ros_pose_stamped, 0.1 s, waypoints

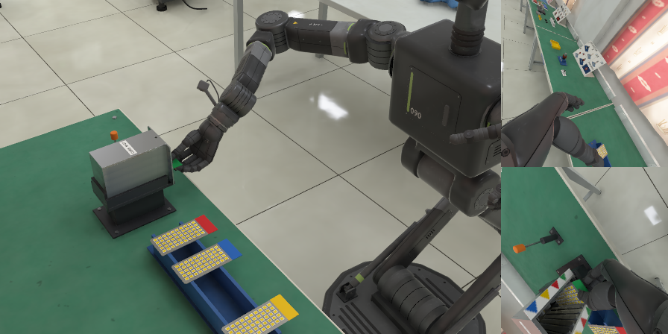R 609 -312 109, 97 23 -8, -1 -27 -96, 0, tips 15 43 124, 20 55 125, 4 51 125, -12 48 121, -28 50 109. L 353 326 413, 87 -31 -39, -21 -94 28, 96, tips 15 12 123, 21 -106 124, 4 -106 125, -13 -107 122, -28 -104 102. Base. Camera 1014 759 963, -40 -68 -61, -86 51 0
right_pose: {position: {x: 0.6085, y: -0.3121, z: 0.1088}, orientation: {x: -0.631, y: 0.376, z: -0.486, w: 0.474}}
right_gripper: {position: 0.0000}
right_thumb: {thumb_x: 0.0154, thumb_y: 0.0431, thumb_z: 0.1240}
right_index: {index_x: 0.0200, index_y: 0.0550, index_z: 0.1252}
right_middle: {middle_x: 0.0041, middle_y: 0.0511, middle_z: 0.1253}
right_ring: {ring_x: -0.0122, ring_y: 0.0477, ring_z: 0.1208}
right_little: {little_x: -0.0280, little_y: 0.0504, little_z: 0.1092}
left_pose: {position: {x: 0.3533, y: 0.3261, z: 0.4129}, orientation: {x: 0.833, y: -0.015, z: 0.524, w: 0.175}}
left_gripper: {position: 0.0960}
left_thumb: {thumb_x: 0.0150, thumb_y: 0.0120, thumb_z: 0.1231}
left_index: {index_x: 0.0211, index_y: -0.1056, index_z: 0.1242}
left_middle: {middle_x: 0.0039, middle_y: -0.1062, middle_z: 0.1253}
left_ring: {ring_x: -0.0126, ring_y: -0.1069, ring_z: 0.1215}
left_little: {little_x: -0.0282, little_y: -0.1044, little_z: 0.1022}
base: {forward: 0.0000, left: 0.0000, turn_left: 0.000}

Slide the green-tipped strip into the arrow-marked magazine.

right_pose: {position: {x: 0.6103, y: -0.3122, z: 0.1083}, orientation: {x: -0.631, y: 0.376, z: -0.486, w: 0.475}}
right_thumb: {thumb_x: 0.0156, thumb_y: 0.0410, thumb_z: 0.1243}
right_index: {index_x: 0.0201, index_y: 0.0573, index_z: 0.1255}
right_middle: {middle_x: 0.0039, middle_y: 0.0534, middle_z: 0.1256}
right_ring: {ring_x: -0.0123, ring_y: 0.0500, ring_z: 0.1214}
right_little: {little_x: -0.0280, little_y: 0.0524, little_z: 0.1092}
left_pose: {position: {x: 0.3530, y: 0.3263, z: 0.4130}, orientation: {x: 0.833, y: -0.015, z: 0.524, w: 0.175}}
base: {forward: -0.0003, left: 0.0004, turn_left: 0.000}
